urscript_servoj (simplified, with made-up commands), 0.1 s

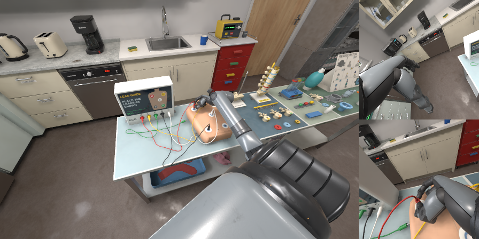R joints 1 37 18 87 60 -55 40, 576 -502 100, 37 65 -66, 75 -63 -19, 0, tips 16 34 108, 25 56 110, 6 45 63, -14 43 56. L joints 88 90 -39 108 95 -97 42, 521 295 598, 0 0 -100, -100 0 0, 96, tips 17 13 122, 29 -106 123, 6 -107 125, -18 -107 121. Torso joints 708. Base. Head -36 47. Camera 115 -47 662, 55 -40 -74, -59 -81 0
right: servoj([0.0190, 0.6534, 0.3118, 1.5266, 1.0460, -0.9657, 0.6895])
right: rq_move(254)
right: set_thumb([0.016, 0.034, 0.108])
right: set_index([0.025, 0.056, 0.110])
right: set_middle([0.006, 0.045, 0.063])
right: set_ring([-0.014, 0.043, 0.056])
left: servoj([1.5329, 1.5709, -0.6878, 1.8859, 1.6543, -1.6967, 0.7341])
left: rq_move(0)
left: set_thumb([0.017, 0.013, 0.122])
left: set_index([0.029, -0.106, 0.123])
left: set_middle([0.006, -0.107, 0.125])
left: set_ring([-0.018, -0.107, 0.121])
set_torso([0.708])
set_base([0.000, 0.000, 0.0000])
set_head([-0.6251, 0.8279])

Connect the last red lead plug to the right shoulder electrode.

right: servoj([0.0200, 0.6474, 0.3080, 1.5141, 1.0465, -0.9553, 0.6773])
right: rq_move(255)
right: set_thumb([0.019, 0.047, 0.101])
right: set_index([0.024, 0.043, 0.101])
right: set_ring([-0.014, 0.044, 0.056])
set_base([0.000, 0.000, -0.0001])
